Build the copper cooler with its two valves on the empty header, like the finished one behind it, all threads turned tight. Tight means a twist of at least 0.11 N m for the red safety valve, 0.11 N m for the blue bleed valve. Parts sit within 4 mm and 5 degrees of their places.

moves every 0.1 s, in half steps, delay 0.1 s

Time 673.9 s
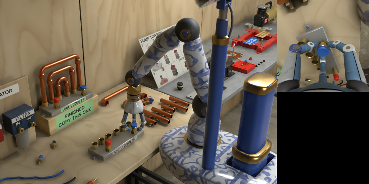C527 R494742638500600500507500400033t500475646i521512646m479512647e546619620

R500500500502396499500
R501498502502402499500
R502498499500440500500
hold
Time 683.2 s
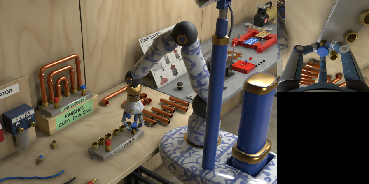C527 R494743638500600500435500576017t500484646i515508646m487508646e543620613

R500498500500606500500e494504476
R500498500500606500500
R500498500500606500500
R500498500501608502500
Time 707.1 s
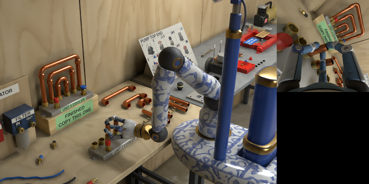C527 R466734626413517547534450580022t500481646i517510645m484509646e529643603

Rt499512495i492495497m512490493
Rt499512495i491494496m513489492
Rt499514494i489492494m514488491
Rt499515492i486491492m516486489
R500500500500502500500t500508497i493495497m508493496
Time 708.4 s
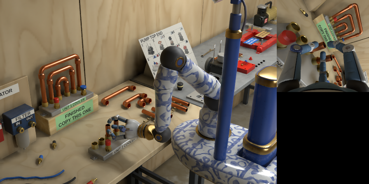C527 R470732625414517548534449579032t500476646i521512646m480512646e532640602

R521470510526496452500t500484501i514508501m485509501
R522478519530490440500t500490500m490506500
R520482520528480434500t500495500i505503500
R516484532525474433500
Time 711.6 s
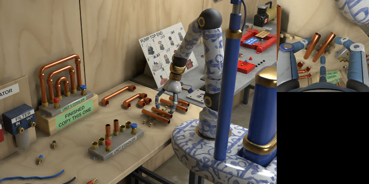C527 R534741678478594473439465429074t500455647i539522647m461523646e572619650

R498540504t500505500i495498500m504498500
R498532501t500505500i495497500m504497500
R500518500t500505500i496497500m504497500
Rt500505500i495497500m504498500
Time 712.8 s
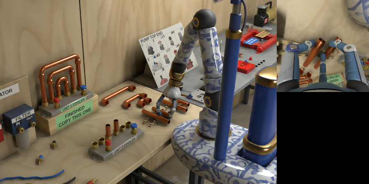C527 R533749678478594473439465429043t500468647i523513647m474515647e568621657

Ri495497500m505497500
Ri495497500m505497500
Ri495497500m505497500
Ri495497500m505497500
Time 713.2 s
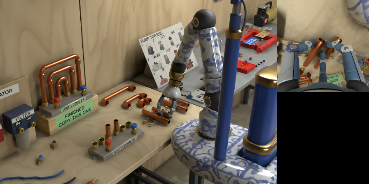C527 R533749678478594473439465429035t500468647i517510647m479512647e568621657

Ri495497500m505497500
Ri495497500m505497500
Ri495497499m506497499
Ri495497499m506497499
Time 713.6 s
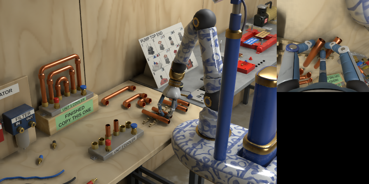C527 R533749678478594473439465429026t500468647i512507647m485509647e568621657

Ri495497500m505497500
Ri496497500m504497500
Ri496497500m504497500
Rm505497500
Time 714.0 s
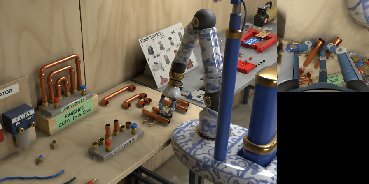C527 R533749678478594473439465429018t500468647i507504647m491506647e568621657

Rm505497499
Rt500510497i488493492m511494493
Rt500519493i478488483m520489484
Rt500526489i471484474m527485476
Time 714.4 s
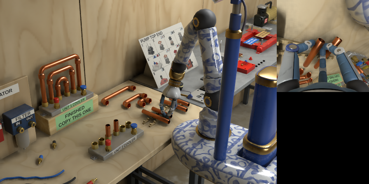C527 R533749678478594473439465429015t500468647i506503648m493503647e568621657

hold
hold
R500474500i472484476
R494446499497504499500
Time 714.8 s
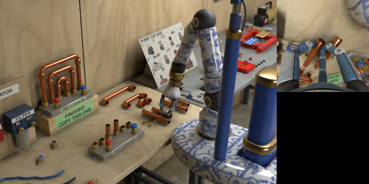C527 R533749678478594473439465429011t500471646i504502646m494502646e568621657

R483430497490512499500
R471426495482518498500
R456424488471526495500
R444424477462530494500
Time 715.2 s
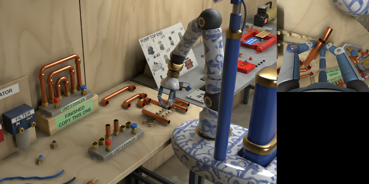C527 R530735678476592468433461437011t500471646i504502646m494502646e573618649

R438434464460528493500
R432444454457524493500
R427456447456518495500
R423466445459514496500
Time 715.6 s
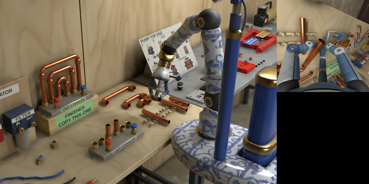C527 R516720670473581448420452465011t500471646i504502646m494502646e570619649

R419472443462512496500
R417476442463510498500
R414480442466508499500
R415484443468508499500e451522520
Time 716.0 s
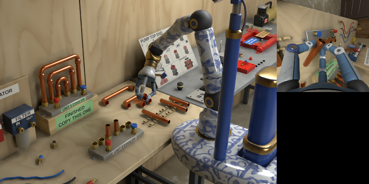C527 R499712657471565430415448487011t500471646i504502646m494502646e562622655

R417484442468508499500e449524517
R417486442468508499500
R416488441467508498500
R418492437465508494500
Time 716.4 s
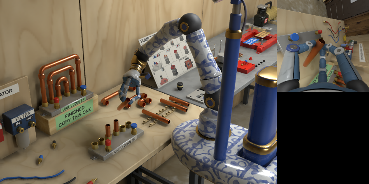C527 R480708644469548418414449504011t500471646i504502646m494502646e552627659

R421498435463512491500
R425506437460514486500
R438520442455516479500
R454534451452520474500
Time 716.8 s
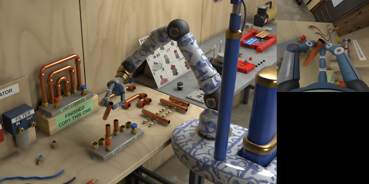C527 R463707629466526410411460522011t500471646i504502646m494502646e540635663

R477548465450522468500
R496552479455520468500
R502534492472512480500
hold
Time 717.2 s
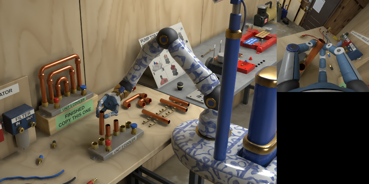C527 R457716621456503410410493544011t500471646i504502646m494502646e530647669

R502502499
R502502499500502500500
hold
hold
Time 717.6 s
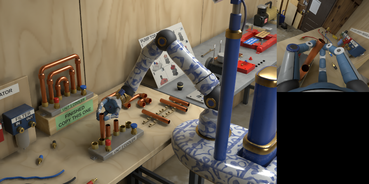C527 R457717621454500411411498546011t500471646i504502646m494502646e529648670

R494498499
R489500498
R492506498
R497512499
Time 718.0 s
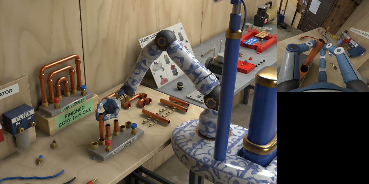C527 R456717621454500411411498546011t500471646i504502646m494502646e529649670

R500516500
R500518500
R501518502498500501500
R501518502
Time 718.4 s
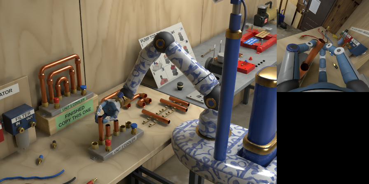C527 R455721621454500411411498546011t500471646i504502646m494502646e527651671

R501516502
R500512500
R500506500
hold
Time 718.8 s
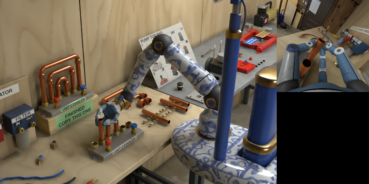C527 R455724621454499411411497546011t500471646i504502646m494502646e525654673

hold
Rt500518493i478487483m521489484
R502498503t500506498i492495495m508496495
R504496507t500499500i501500500m499500500
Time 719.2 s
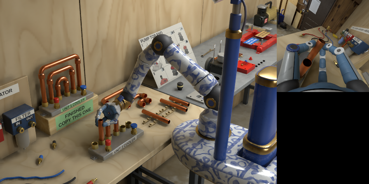C527 R455725621454500411411497546011t500470646i504502646m494502646e525655673

R505494508t500499500i501500500m499500500
R508488516t500499500i501501500m499501500e505492497
R514482524501498502500t500499499i502501499m499501499
R526474533508494504500t500495499i506503499m495503499
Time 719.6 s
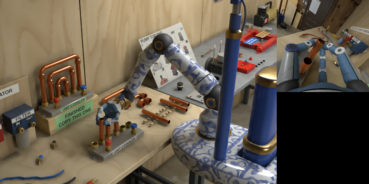C527 R456723623454500411411497546016t500468646i506504647m492503647e526653673

R539468541517490508500t500489500i515509500m485509500
R556470552529486512500t500484501i524514501m477514501
R571480561539480515500t500482501i526515501m475515501
R580490567540480517500t500486500i521512500m481512500
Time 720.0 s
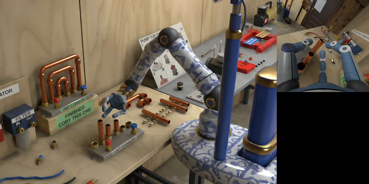C527 R465717632460509409409486539041t500458646i518511647m480510646e534645672

R582498566539480515500t500493500
R582504563535482513500t500499500
R583508565532484512500t500503500
R583510565530484514500t500504500
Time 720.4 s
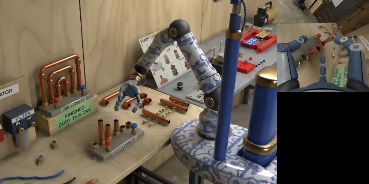C527 R483717647469531410408467520079t500445647i538522647m462522646e545636670

R582510563529484512500t500505500
R584512562529486512500t500504500
R585512564529486512500t500505500
R584510562530484509500t500505500e528482489
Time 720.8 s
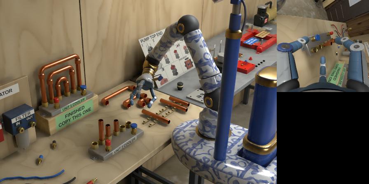C527 R502720661474548416411455502077t500450647i539522647m462522646e554631670

R582510563532484508500
R581510564532486508500
R583510568533486510500
R582510566534484509500
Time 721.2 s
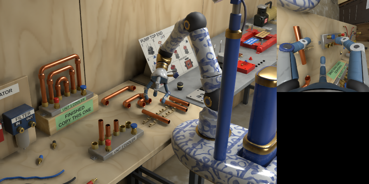C527 R520723676478564427415450482074t500455647i539522647m462522646e561627668

R579512565536484507500
R580520567539484508500
R577526567540482510500
R574534561538480511500
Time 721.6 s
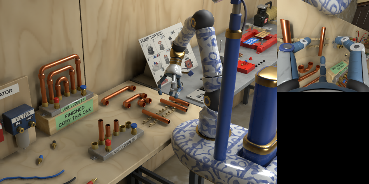C527 R538726691479580444422452459074t500455647i539522647m462522646e568624665

R571546556538480511500
R567554551538480511500
R560552540534480509500
R536534522522488505500
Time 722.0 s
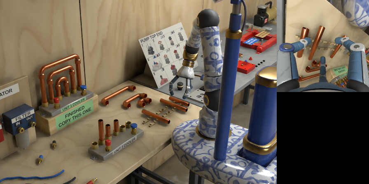C527 R554736704478591465434460436074t500455647i539523647m462522646e573624666

hold
hold
hold
R498518501500498500500t500503500i497499500m502499500
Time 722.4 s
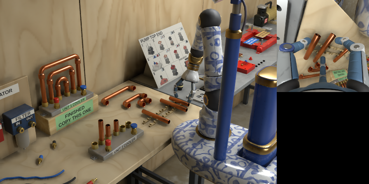C527 R559741707477594473439465429074t500455647i539523647m462522646e575624667

R497536502t500505500i496498500m504498500
R498538504t500505500i496498500
R500532500t500505500i496497500m504498500
R500518500t500505500i495497500m504498500
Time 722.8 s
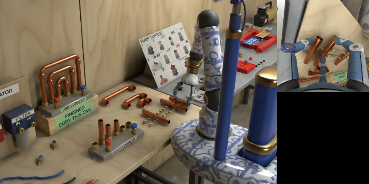C527 R558747707477593472440464429067t500459647i536521647m464521646e574626671

Rt500505500m504498500
Rt500505500i495497500m504498500
Rt500505500i495497500m504497500
Rt500505500i495497500m504497500
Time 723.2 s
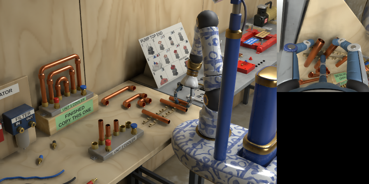C527 R558749707477594473439465429056t500465647i532518647m468519646e573627673

Rt500505500i495497500m504498500
Rt500505500i495497500m504498500
Rt500505500i495497500m504498500
Rt500500499i495497500
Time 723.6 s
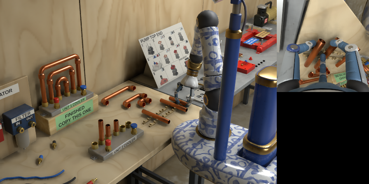C527 R558749707477594473439465429045t500470647i526515647m473516646e573627673

Rt500499500i495497500m504498501
Ri495497500m504498501
Ri495497500m504497500
Ri495497500m505497500
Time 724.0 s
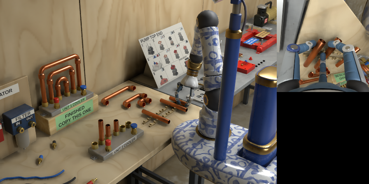C527 R558749707477594473439465429038t500470647i520512647m477514647e573627673

Ri495497500m505497500
Ri495497500m505497500
Ri495497500m505497500
Ri495497500m505497500
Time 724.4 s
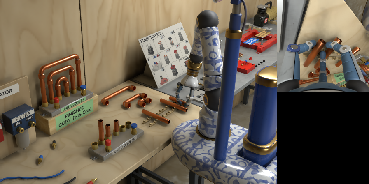C527 R558749707477594473439465429029t500470647i515508647m482510647e573627673

Ri495497500m505497500
Ri494497499m505497499
Ri494496499m506497499
Ri494496499m505497500
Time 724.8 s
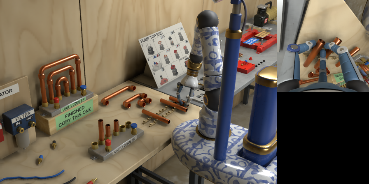C527 R558749707477594473439465429021t500470647i510506648m488507647e573627673

Rm504497500
Rm504497500
Rt500502499m501499499
Rt500511496i487492491m511493492
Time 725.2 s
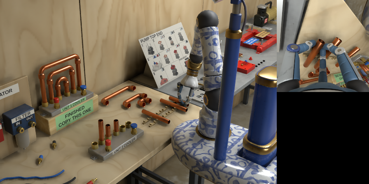C527 R558749707477594473439465429016t500469647i506505648m492505647e573627673

Rt500520492i477486482m521488484
Rt500526488i471482474m528484476
Rt500525489m527485478
R500496500
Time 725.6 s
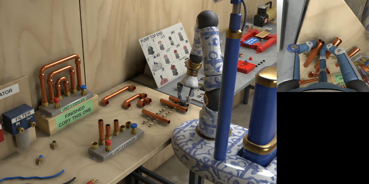C527 R558749707477594473439465429011t500472646i504504646m494503645e573627673

R499474498i473483476
R496448498497504499500
R489436490488516500500
R477432484478526500500
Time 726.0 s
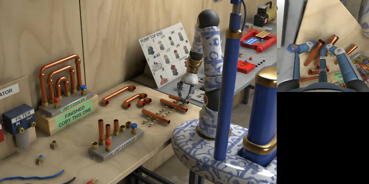C527 R558743707477593472438464430011t500472646i504504646m494503645e574625669

R462434472468534499500
R449440459462540501500
R438454450456538502500
R428464442453532502500
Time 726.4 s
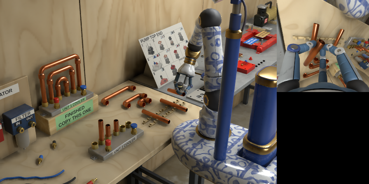C527 R550729701469586460424452456011t500472646i504504646m494503645e575623663

R424476440453526502500
R425482437455522501500
R422484436455520501500e471510514
R421484437458520501500
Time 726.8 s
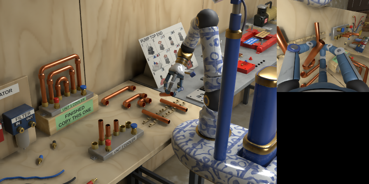C527 R533722687459569441418444491011t500472646i504504646m494503645e571624665

R419486438458520499500
R420486440460520498500
R420486440459522496500
R418484441459524496500
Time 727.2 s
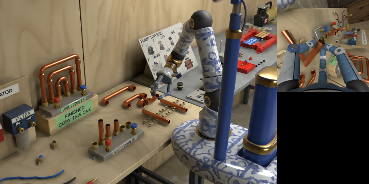C527 R515718673450549429418447521011t500472646i504504646m494503645e565626667

R418486441456524495500
R418490441453526495500
R421496442451528494500
R424504442447528492500
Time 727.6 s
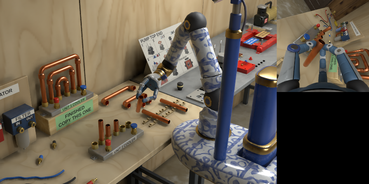C527 R497714660439528426422463550011t500472646i504504646m494503645e559628669

R429512446446530490500
R439518451448528491500
R466514470468518495500
hold
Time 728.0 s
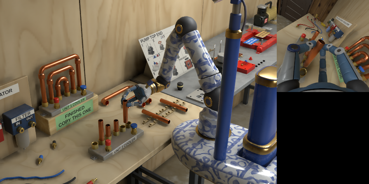C527 R481715648425504433433494574011t500472646i504504646m494503645e549636674

hold
R500500500500502500500
hold
hold
